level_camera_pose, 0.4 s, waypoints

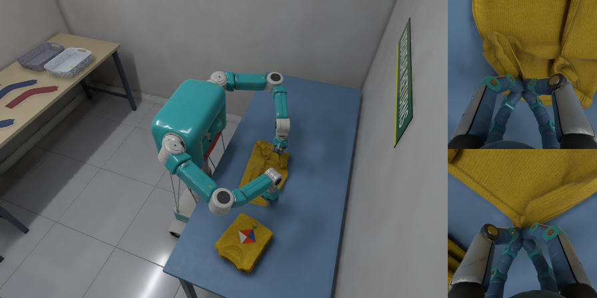R 186 1333 804, 1 100 0, 93 -1 -37, 0, tips 0 -7 119, 8 0 120, 0 6 118, -5 0 118. L 269 1281 1095, 2 100 -1, -93 2 -38, 4, tips 0 8 118, 6 0 117, 0 -9 118, -8 0 118. Base. Camera 1383, -3 75 66, 100 4 0
R546833451501600500593499463000t500500500i500500500m500500500r500500500 L567820524502600499407502462004t500500500i500500500m500500500r500500500 B500500500

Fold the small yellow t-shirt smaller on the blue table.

R542836453501600500593500463000t500522483i468500471m500471473r528500474 L555826527500600500408500462000t500481486i474500478m500529475r529500475
